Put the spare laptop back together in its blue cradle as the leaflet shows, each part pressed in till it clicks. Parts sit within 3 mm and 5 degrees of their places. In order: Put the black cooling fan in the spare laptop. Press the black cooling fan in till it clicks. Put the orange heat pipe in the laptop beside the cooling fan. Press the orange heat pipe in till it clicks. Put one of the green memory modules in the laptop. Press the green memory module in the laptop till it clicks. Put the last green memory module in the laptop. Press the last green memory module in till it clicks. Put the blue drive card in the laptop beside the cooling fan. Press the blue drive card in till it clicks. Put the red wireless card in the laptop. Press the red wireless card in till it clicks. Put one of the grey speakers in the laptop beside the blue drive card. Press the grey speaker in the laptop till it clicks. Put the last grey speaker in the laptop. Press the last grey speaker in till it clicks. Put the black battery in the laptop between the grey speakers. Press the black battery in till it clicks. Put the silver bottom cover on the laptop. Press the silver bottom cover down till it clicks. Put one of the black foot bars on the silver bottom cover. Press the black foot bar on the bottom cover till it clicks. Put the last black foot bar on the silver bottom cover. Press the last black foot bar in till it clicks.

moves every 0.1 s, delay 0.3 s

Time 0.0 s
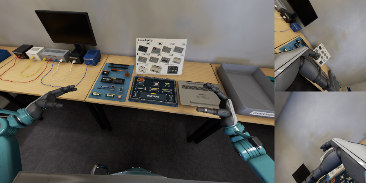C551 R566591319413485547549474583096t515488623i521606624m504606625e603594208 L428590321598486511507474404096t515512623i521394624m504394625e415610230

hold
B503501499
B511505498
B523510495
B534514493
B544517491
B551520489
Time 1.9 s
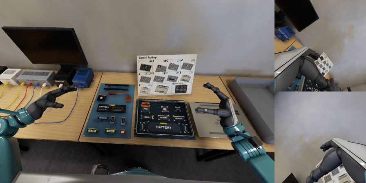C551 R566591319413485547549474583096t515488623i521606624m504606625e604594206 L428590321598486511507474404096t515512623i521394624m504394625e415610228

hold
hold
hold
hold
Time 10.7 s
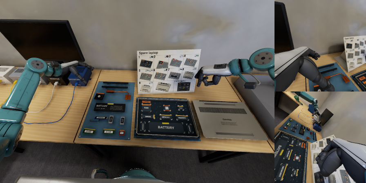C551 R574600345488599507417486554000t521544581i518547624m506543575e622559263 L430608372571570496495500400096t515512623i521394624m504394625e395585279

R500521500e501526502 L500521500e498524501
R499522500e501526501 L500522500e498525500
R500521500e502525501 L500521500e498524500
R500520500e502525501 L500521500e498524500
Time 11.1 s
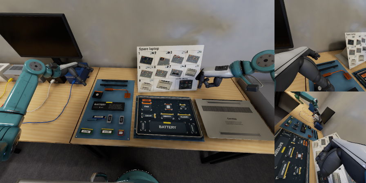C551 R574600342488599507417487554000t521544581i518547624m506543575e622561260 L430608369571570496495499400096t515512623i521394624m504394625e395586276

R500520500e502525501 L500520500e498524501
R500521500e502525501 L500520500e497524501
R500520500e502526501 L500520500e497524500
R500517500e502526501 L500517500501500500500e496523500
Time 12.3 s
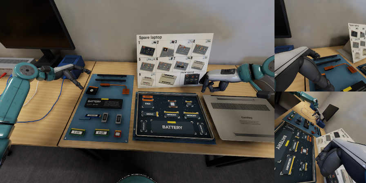C551 R573597333488599508417486554000t521544581i518547624m506543575e623566253 L429605360571571496495500400096t515512623i521394624m504394625e391588268

Li498500500m500519499
Li496500500m500544485
Li495500500m501555462
Lm502541456
Li498500500m502518469
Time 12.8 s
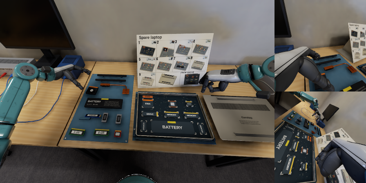C551 R573597333488599508417486554000t521544581i518547624m506543575e623566253 L429605360571571496495500400096t515512623i521394624m504399625e391588268

Lm501504487
Lm500501494
Li500501500m500500495
L500504501500501500500t500494501i500506501
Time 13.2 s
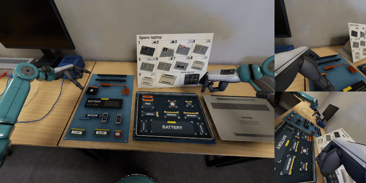C551 R573597333488599508417486554000t521544581i518547624m506543575e623566253 L429605360571571496495500400071t515512623i516396624m506456582e391588268

L500510501500502500500t500489501i500511501
L501518502500503501500t500488501i500514501
L501525502500504501500t500487500i500507500
L501529503500504501500t500495500i500506500
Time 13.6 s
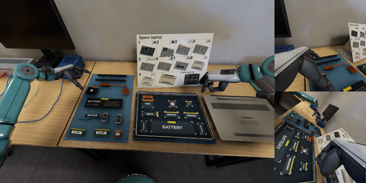C551 R573597333488599508417486554000t521544581i518547624m506543575e623566253 L429605360571571496494500400069t515511623i516397624m506456575e391589268

L501529503500504500500t500494500i500504500
L501525502501503500500t500494500i500507500
L501519501500503501500t500485500i500515500m500500497
L500511501500502501500t500499500i499500500m500500501
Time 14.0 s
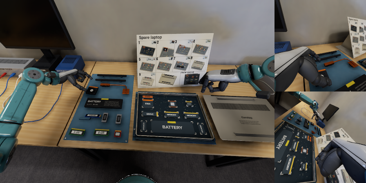C551 R573597333488599508417486554000t521544581i518547624m506543575e623566253 L429615361570571492489500401048t515496624i516410625m506456574e394590270

Lt500504500m500500501
L500501500
Lt500503500i500497500
hold
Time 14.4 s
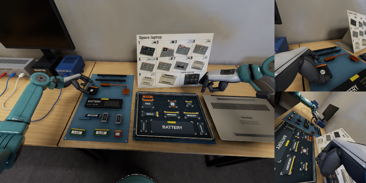C551 R573597333488599508417486554000t521544581i518547624m506543575e623566253 L430623362569572489485500401033t515487624i516421625m506456573e397591272

hold
L500501500
L500506500
L500511501
L500512501500501500500
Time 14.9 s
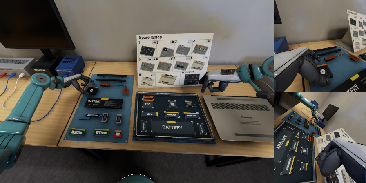C551 R573597333488599508417486554000t521544581i518547624m506543575e623566253 L430623362569572489485500401043t515493624i515413625m506456574e397591272

L500509500
hold
hold
hold
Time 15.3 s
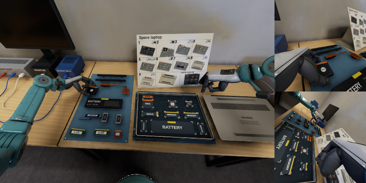C551 R573597333488599508417486554000t521544581i518547624m506543575e623566253 L430627362569572489484500401043t515493624i515413625m506456574e399591273

Lt500495500i500505500
hold
Li500505500
Lt500496500i500505500
Li500505500
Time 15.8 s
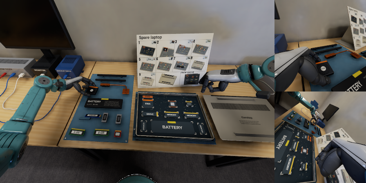C551 R573597333488599508417486554000t521544581i518547624m506543575e623566253 L430628362569572489484500401040t515491625i515416625m506456574e399591273

Lt500497500i500505500
Lt500497500
Lt501486498i502514498m500500497
Lt502476496i503523495
Lt502474495i503525494m500500497
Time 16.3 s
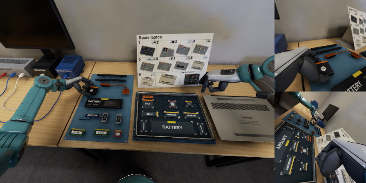C551 R573597333488599508417486554000t521544581i518547624m506543575e623566253 L430628362569572489484500401034t515487625i515421626m506456574e399591273

Lt502472494i503527493m500500497
Li502527493m500500497
Lm500500497
Lm500500497
hold
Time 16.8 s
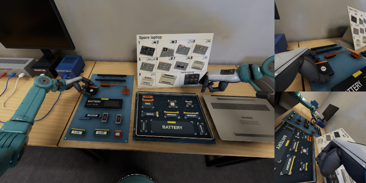C551 R573597333488599508417486554000t521544581i518547624m506543575e623566253 L430628362569572489484500401031t515485624i516423625m506456571e399591273

R495503500 L500499500m500500497
R486507501 L500495500
R476512501 L503489499m500500497
R467516502 L508482498
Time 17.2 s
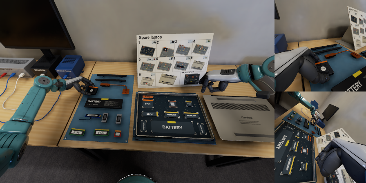C551 R573597333488599508417486554000t521544581i518547624m506543575e623566253 L430628362569572489484500401031t515485624i515423625m506456567e399591273

R464518502 L520481494500499500500
R464517502 L535486490m500499499
R469514501 L548493486500499500500
R476511501 L554497485500498500500
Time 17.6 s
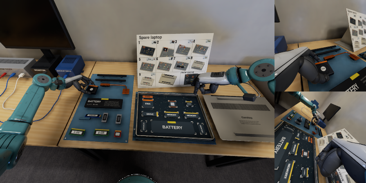C551 R564602334488599507417486554000t521544581i518547624m506543575e620570256 L431624361569572489484500401031t515485624i515423625m506456564e398591272

R485507501 L556499485
L556500485500498499500
R499501500 L556500484
L556500484500499499500
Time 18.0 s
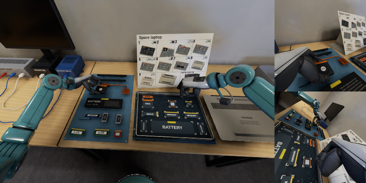C551 R551608334488599507417486554000t521544581i518547624m506543575e615575260 L449620356569572490486500401031t515485624i515423625m506455563e400596266

L556500485500498500500
R500500500 L556500485
L556500484500498500500
L556500484
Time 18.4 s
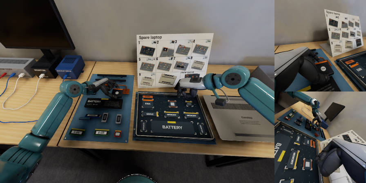C551 R549609335488599508417486554000t521544581i518547624m506543575e614576261 L473620349569572492488500401031t515485624i514423625m506455563e409602264

L552501485500498500500e528506501
L546502487500498500500e517501506
L534506491e507498508
L520511494500499500500e500497506
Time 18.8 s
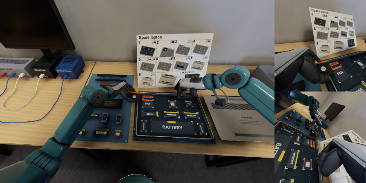C551 R549609335488599508417486554000t521544581i518547624m506543575e614576261 L496620343570572494491500400031t515485624i514423625m506455563e423607262

L509511497e496498504
L502506499
hold
hold
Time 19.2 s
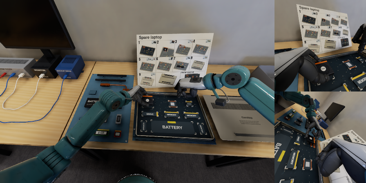C551 R549609334488599508417486554000t521544581i518547624m506543575e614576260 L511622338569572495494500400031t515485624i514423625m506455563e427607264

L500500500
L500503500
L499506500500501500500
L499507500
L500506501t501473494
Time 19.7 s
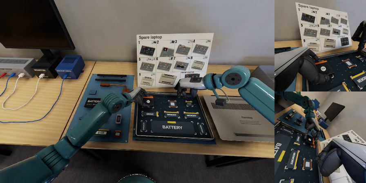C551 R549609334488599508417486554000t521544581i518547624m506543575e614576260 L512624338569572496494500400031t515485624i514423625m506455563e427607265

L500505500
L500503500
L500502500t500486498i502514498
Lt501500500i500500501
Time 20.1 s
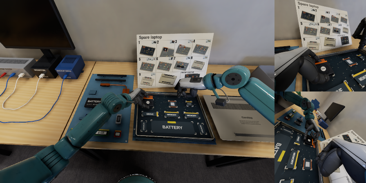C551 R549609334488599508417486554000t521544581i518547624m506543575e614576260 L512626338569572495493500400031t515485624i515423625m506455563e426607265

Lt500501500i500499500
Lt500501500i500499500
Lt500501500i500498500
Lt500502500i500497500
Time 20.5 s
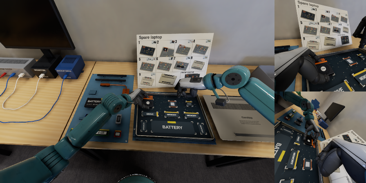C551 R549609334488599508417486554000t521544581i518547624m506543575e614576260 L512627338569572495493500400033t515486624i515422625m506455563e426607264

L500501500t500506500i500492500m500501504
Lt500506500i500491500m500501506
Lt499506500m500500507
Li500495499m500500506
Lt499499500i500499500m500500506
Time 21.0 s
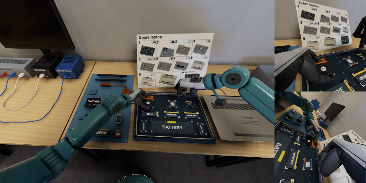C551 R549609334488599508417486554000t521544581i518547624m506543575e614576261 L512627338569572495493500400038t516490624i515418626m506456564e426607264

Lt499488500i500511500m500500502
Lt500477498i501522499m500500498
Lt501472496i502527497
Lt500482497i501516498m500500497
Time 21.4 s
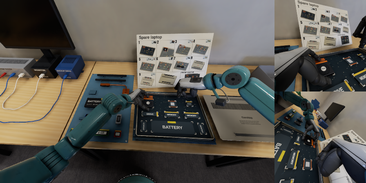C551 R549609334488599508417486554000t521544581i518547624m506543575e614576260 L512627338569572495493500400046t516495625i515411625m506456572e426607264

Lt500485498i501513498m500500497
Lt499489499i500509499m500500497
Lt499492499i500506499m500500497
Lt499494499i500504499m500500497
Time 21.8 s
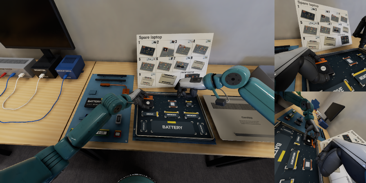C551 R549609334488599508417486554000t521544581i518547624m506543575e614576261 L512627338569572495493500400031t516485624i516422626m506456569e426607264

L500500501t500497500i500502500m500500499
L500499501t500499500i500501500m500500502
Lt500501500i500499500
Lt500501500i500499500
Lt500501500i500498500
Lt500502500i500497500
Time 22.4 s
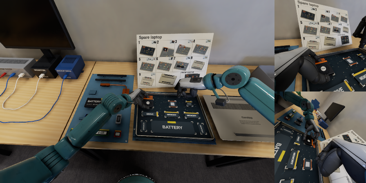C551 R549609334488599508417486554000t521544581i518547624m506543575e614576260 L512627338569572495493500400033t516487625i515421625m506456567e426607264

Lt500507500i500493500m500500502
Lm500500504
Lt500504500m500500505
hold
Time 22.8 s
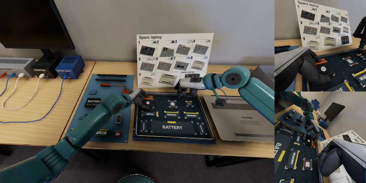C551 R549609334488599508417486554000t521544581i518547624m506543575e614576260 L512627338569572495493500400037t516489625i515418625m506456568e426607264

L500498499t500501500i500498500m500500502
L500493498t499501500
L500488498
L500483499
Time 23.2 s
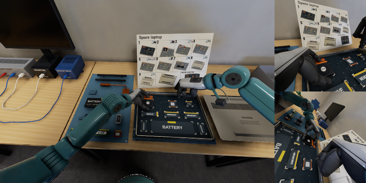C551 R549609334488599508417486554000t521544581i518547624m506543575e614576260 L512627338569572495493500400045t516494625i515413625m506456573e426607264

L500484500
hold
hold
hold
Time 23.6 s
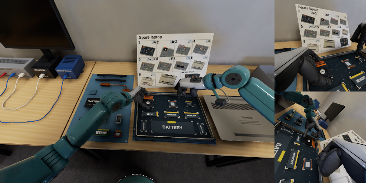C551 R549609334488599508417486554000t521544581i518547624m506543575e614576260 L512621338569572495493500400047t515495625i515411625m506456574e426607265

Li500499500
Lt500504500i500495500
Lt500510500i500489500
Lt500514499i500486499
Lt500512498i500489498
hold
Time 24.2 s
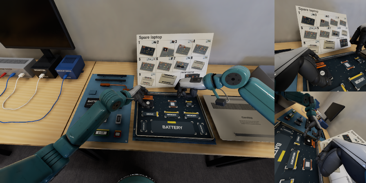C551 R549609334488599508417486554000t521544581i518547624m506543575e614576260 L512620338569572495493500400050t515498625i515408625m506456574e426606266

hold
Lt500502500
hold
hold
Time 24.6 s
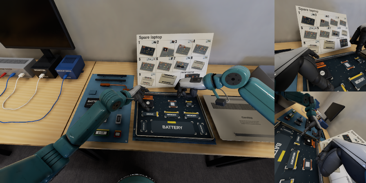C551 R549609334488599508417486554000t521544581i518547624m506543575e614576260 L512620338569572495493500400070t515511623i515395624m506456574e426606266

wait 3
L500497501503507503500t500489502i500511502
L500494501507513506500t500484501i500517500
L498493503508515507500t500485499i500516497
L496494504508516507500t500489493i500512489
L493495506508516507500t500490487i501511484
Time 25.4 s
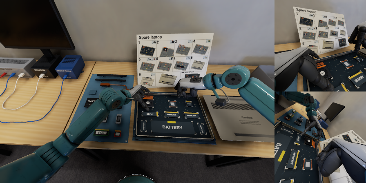C551 R549609334488599508417486554000t521544581i518547624m506543575e614576261 L512619338567574493487503401063t515507624i515401625m506456574e426606267

R499500500 L491497508508515508500t501490485i500504492
R493500501 L490499509508515508500t500495491i500503493
R485500502 L488499510508516507500t500497497i500501499
R476500502 L487500511508516507500t500492499i501509498m500500498
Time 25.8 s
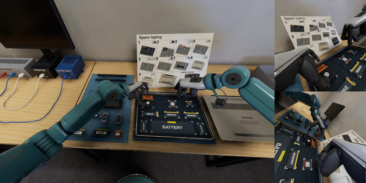C551 R549609334488599508417486554000t521544581i518547624m506543575e614576260 L509617339557582488464512407036t515489615i516421612m506456574e420600275

R468500503 L485499512509515507500t500497499i500502499m500500501
R459501504 L484500513509515508500t501492498i501507498m500500498
R454503505 L483500514508516508500t500503498i499496499m500500501
R453510504 L483500513508516508500m500500501
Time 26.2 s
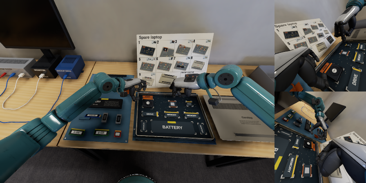C551 R542609335488599507417486554000t521544581i518547624m506543575e611578263 L504617344545589487443517420026t516482609i516425609m506456573e415593282

R457517503 L483500513508515507500
R466523502 L483500513508515508500i500498500
R477525502 L483501513509516508500
R486521501 L484502513509516508500
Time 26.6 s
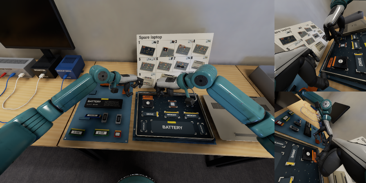C551 R523612337489599507417486554000t521544581i518547624m506543575e600582272 L496618349532594490424519437028t516483607i516423608m506456574e413586288

R491516500 L484504513508516508500
R496508500 L485505512508515508500
L487507510509515507500
R500500500 L489508508509516507500
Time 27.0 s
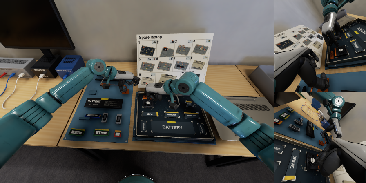C551 R514621338489599507417486554000t521544581i518547624m506543575e592587274 L489618355520598496411516458030t516484607i516422608m506456574e414581292

L491509506508516508500
L494510504508515508500
L497511502508515508500
L499510501507513507500
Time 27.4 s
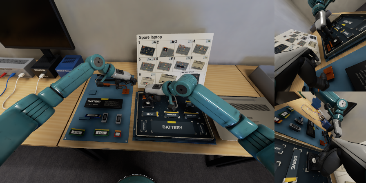C551 R513622338488599508417486554000t521544581i518547624m506543575e591588273 L483621360510599505402510482030t516484607i516422608m506456574e416578296

L500509500506510505500
L500507499
L500505500501502501500
L500503500
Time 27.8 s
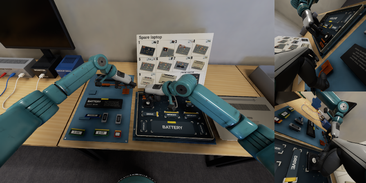C551 R513622338488599508417486554000t521544581i518547624m506543575e591588273 L482626361501599515400501502030t516484607i516422608m506456574e419576298

hold
hold
hold
R501507500 L500506500
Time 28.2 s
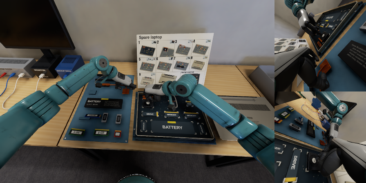C551 R513622338488599508417486554000t521544581i518547624m506543575e591588273 L482628361500599517400499506030t516484607i516422608m506456574e420576298

R501514499 L500511499501500499500
R502517499 L500512499
R503520497 L499508500
R504520497i499503501 L500505501
R504520497
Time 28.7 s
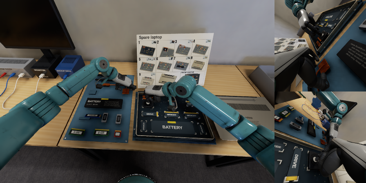C551 R513624338488599508417485554000t521544581i518546624m506543575e590589273 L482630361501598517400500506030t516484607i516422608m506456574e421577297

hold
Ri499505502 Lt500498500i500502500
Lt501495500i501504500
Li501505500
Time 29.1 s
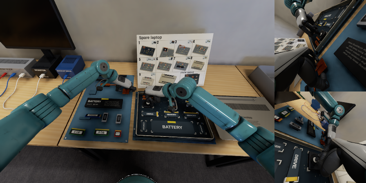C551 R513625339486599509417483554000t521544581i518545624m506543575e591590273 L482632361501598518400500506030t516484607i516422608m506456574e421578297

Lt501495500i501505500
Li500505500
Ri499506502 Lt500502499i500501499
Lt500500499i500503498m500500499
Lt500497499i501505498m500500497
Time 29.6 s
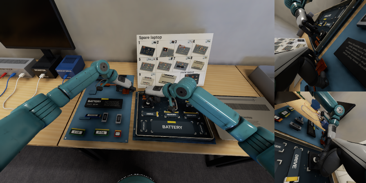C551 R513625339486599509417483554000t521544581i518545624m506543575e591590273 L482632361501598518400500506022t517479607i517427608m506456574e421578297

R503517498i498508502 Lt500495499
R502502499 Lt500494499i501506499m500500497
R500487500i498508502 Lt500493499m500500497
R498484501i498508502 Lm500500497
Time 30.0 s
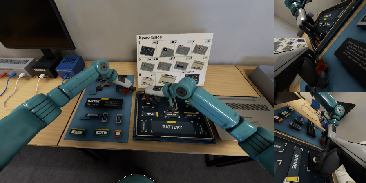C551 R513625339486599509417483554000t521544581i518545624m506543575e591590273 L482632361501598518400500506022t517480606i517429607m506456572e421578297

R498489500i500501500 Lm500500497
R500498500i500499500 Lm500500497
Ri500498500
Lm500500497
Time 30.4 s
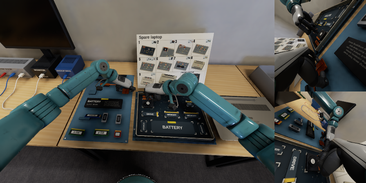C551 R513620338488599508417486554000t521544581i517550625m506543575e591588274 L481632361501598518400500506021t516479607i517429608m506456569e421578297

hold
L500502500
L500502499m500499498
hold
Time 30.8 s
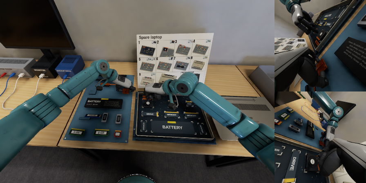C551 R513620338488599508417486554000t521544581i517548624m506543575e591588274 L481632361501598518400500506021t516479607i517429608m506456565e421578297

Ri500499500
hold
Ri500499500
R502495500 L500500500
R505485500 L500496500
